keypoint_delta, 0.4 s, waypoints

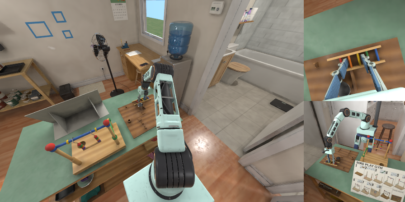R -103 714 737, -22 97 15, 83 10 55, 51. Base. Camera 750, 0 70 71, 100 0 0

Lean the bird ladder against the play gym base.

R500499500519502514479497488 B500499500
